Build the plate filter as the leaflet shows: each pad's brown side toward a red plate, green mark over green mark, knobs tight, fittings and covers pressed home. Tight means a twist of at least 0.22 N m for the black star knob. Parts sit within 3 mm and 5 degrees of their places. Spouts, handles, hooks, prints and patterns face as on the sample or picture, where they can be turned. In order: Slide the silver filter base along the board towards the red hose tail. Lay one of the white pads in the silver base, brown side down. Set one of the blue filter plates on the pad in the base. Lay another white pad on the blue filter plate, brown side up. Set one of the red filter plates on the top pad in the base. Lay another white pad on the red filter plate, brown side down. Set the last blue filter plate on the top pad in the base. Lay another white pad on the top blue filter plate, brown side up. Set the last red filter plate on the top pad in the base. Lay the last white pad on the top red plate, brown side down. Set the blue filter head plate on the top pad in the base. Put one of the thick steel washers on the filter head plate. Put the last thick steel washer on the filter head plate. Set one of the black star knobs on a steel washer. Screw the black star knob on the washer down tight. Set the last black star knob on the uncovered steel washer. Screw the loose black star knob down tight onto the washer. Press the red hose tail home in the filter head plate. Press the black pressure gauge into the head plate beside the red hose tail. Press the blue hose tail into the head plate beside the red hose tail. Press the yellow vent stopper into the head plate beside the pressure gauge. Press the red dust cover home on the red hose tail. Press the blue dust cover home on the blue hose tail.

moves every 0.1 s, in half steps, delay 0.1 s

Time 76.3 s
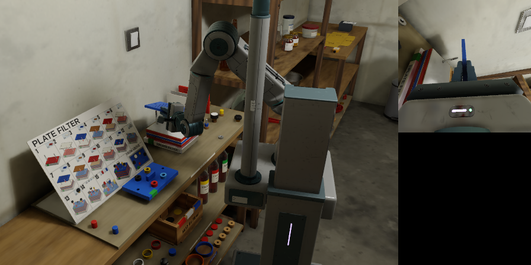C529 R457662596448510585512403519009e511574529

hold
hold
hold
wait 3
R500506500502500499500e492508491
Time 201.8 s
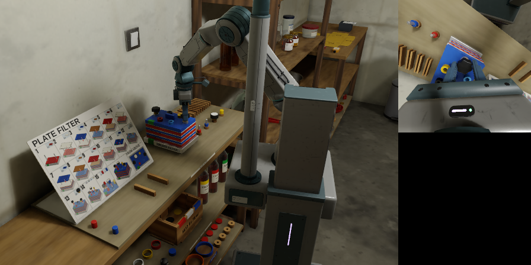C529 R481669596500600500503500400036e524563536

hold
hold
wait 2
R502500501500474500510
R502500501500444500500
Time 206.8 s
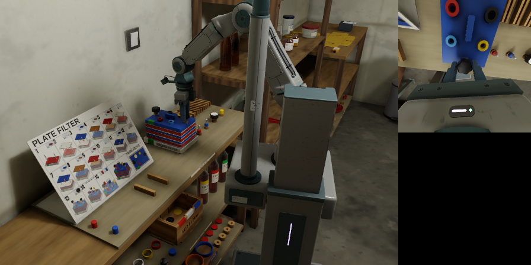C529 R481670596500600499547501588036e536559554

R502498501505616497500
R502498501505616497500e476504466
R502498501503616497500
R502498501503616497500
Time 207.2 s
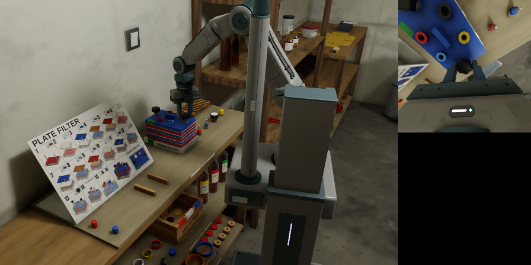C529 R481670596499600499596501528036e533559549

R502496501503616497500
R502496501503614497500
R502496501501614496500
R502496501501616496500
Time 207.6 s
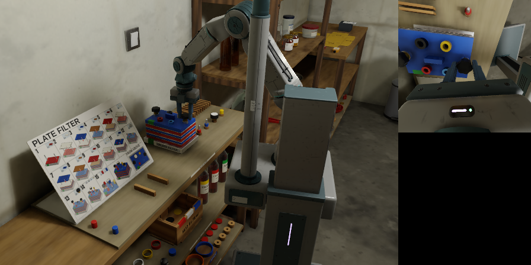C529 R481670596499600500587501452036e530560544

R502496501501616498500e472512467
R502496501501612498500
R502496501501598498500
R502496501501576498500
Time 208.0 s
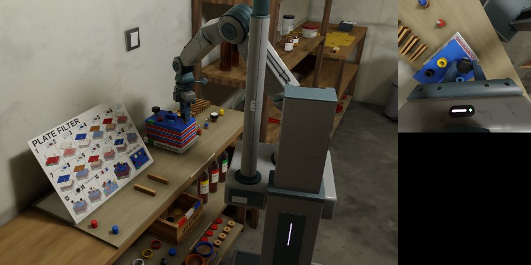C529 R481670596500600500528500404036e525562538

R502494501500544500500
R502494501500518500500
hold
hold
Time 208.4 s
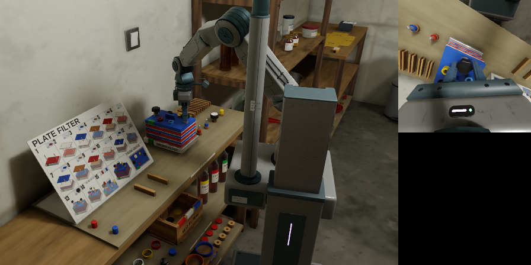C529 R481670596501600500501500400036e523563537

R502496501500474500510
R502496501500444500500
R502496501498414499500
R501500498498396499500
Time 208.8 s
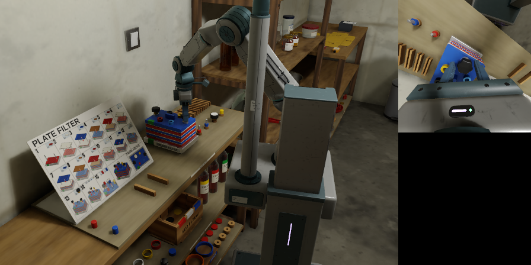C529 R481669596500600500525500403046e526562539

R499500498498386499500
R499502498498384499500e517492521
R498500499498386499500
R500500500498386499500
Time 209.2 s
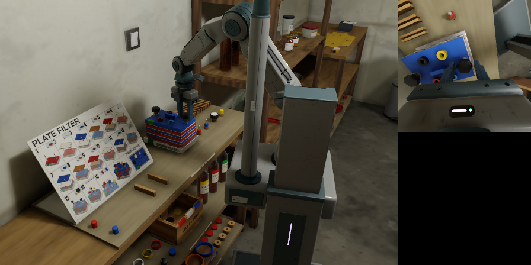C529 R481670596501600500586500448046e529560544

R502500501498384499500
R502500499498384499500
R501500498498384499500
R500500500498386499500
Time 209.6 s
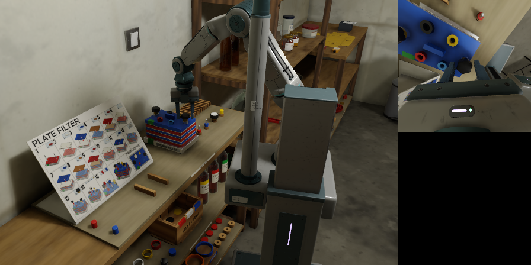C529 R481670596501600500597499525046e534559550

R500500500498386499500e515498521
R500500500498386499500
R501500498498384501500
R502500501498384501500
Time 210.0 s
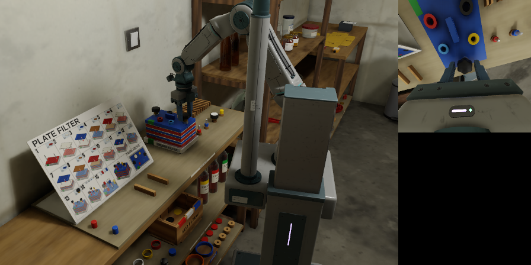C529 R481670596501600501551499586046e537558554

R502500501498384499500
R500500500498384499500e512502518
R498500499498384499500
R500500500498386499500
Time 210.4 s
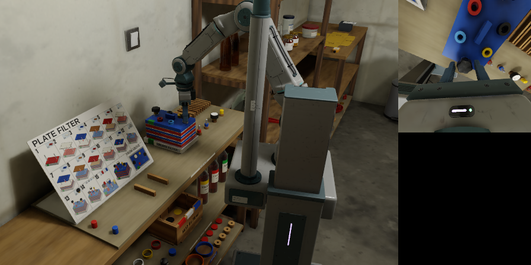C529 R481670596501600500474500596046e540559559

R500500500498386499500
R500500500498386501500
R501500498498384501500
R502500499499384502500
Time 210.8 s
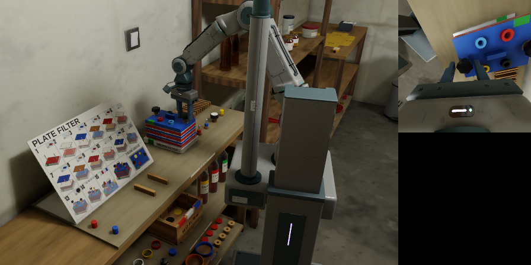C529 R481670596501600500413501549046e543559564

R500500500500384500500
R500498500498388499500e512504522
R500498500498404499500
R501500498498424501460
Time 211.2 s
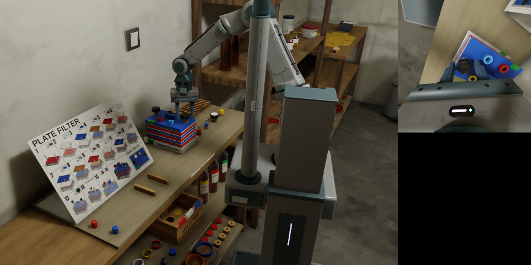C529 R481669596501600500404501474046e546560569

R500502500499456502460
R500500500500488500463
R500500500500526500500
R500500500500556500500
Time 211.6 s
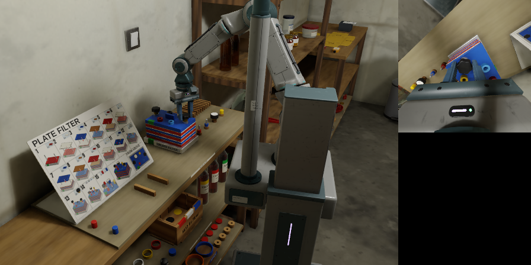C529 R481669596501600500413501451036e547560570

R498500499502584501500
R500500500502602501500
R500500500502614501500
R502500501502616501500
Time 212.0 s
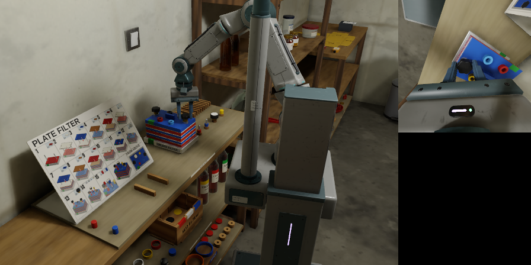C529 R481669596501600500400501508036e545559566

R502500501502616499500e480496469
R502500501502614499500
R502500501502614499500
R502500501502616499500
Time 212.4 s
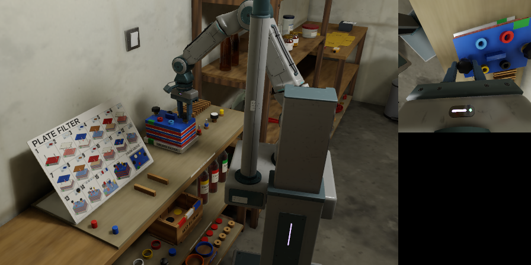C529 R481669596500600500429501570036e542559562

R502500501502616499500
R504500501502616499500
R504500501504616499500
R504500499505616497500e478500467
